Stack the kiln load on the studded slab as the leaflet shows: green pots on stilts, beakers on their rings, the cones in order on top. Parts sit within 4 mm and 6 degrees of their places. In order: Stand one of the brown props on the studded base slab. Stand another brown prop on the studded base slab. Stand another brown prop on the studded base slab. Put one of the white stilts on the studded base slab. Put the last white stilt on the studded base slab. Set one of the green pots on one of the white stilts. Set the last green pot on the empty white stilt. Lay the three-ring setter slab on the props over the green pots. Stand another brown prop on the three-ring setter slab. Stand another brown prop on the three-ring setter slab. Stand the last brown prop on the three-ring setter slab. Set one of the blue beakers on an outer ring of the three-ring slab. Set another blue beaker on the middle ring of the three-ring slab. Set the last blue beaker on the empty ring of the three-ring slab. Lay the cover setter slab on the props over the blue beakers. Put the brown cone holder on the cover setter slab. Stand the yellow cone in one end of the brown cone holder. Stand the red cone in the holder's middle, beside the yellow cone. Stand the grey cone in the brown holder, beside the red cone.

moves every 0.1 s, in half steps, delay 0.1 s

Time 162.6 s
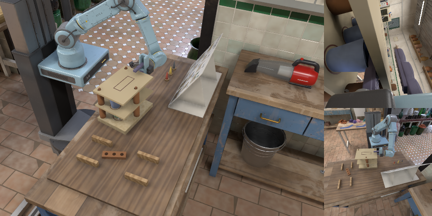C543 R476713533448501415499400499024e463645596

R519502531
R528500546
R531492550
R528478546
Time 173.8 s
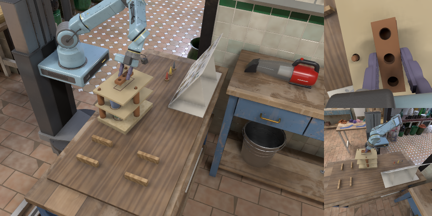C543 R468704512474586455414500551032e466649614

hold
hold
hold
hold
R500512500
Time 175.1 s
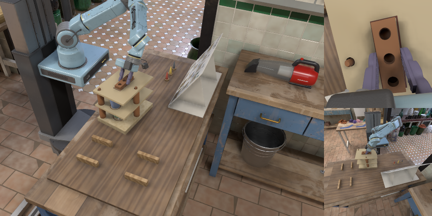C543 R468709512475586457414500551035e467650613

hold
hold
hold
R504486499
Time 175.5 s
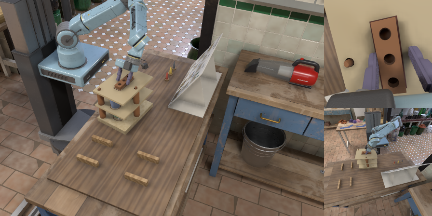C543 R468709512474586456414500551044e467651614

R508468500
R511450507504496499500
R518444521507492496500e475464511
R533468551510490494500e478474532
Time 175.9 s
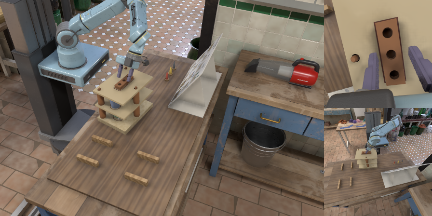C543 R470701513476587457413500549044e464645615

R551504580512488494500
R559526592514488495500
R559530592514488493490
R557532589512488493500
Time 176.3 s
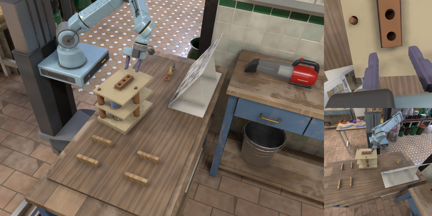C543 R481702530484592464409500541044e460643625

R555534591514488495500
R556536593514486495500e492510541
R557536589514486495500
R557536591513486497500
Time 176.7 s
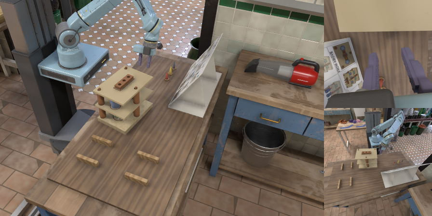C543 R494710550491595471405501532034e458645635

R555536589513488497500
R555538589515488495500
R555540589515488495500
R553540588515486497500e505522524
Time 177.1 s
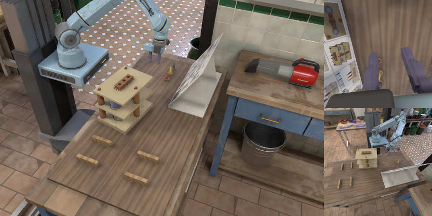C543 R506718570496598481403501523034e458647640

R555542589515486497500
R554546586515488497500
R550548584513488497500
R549554579513488497500
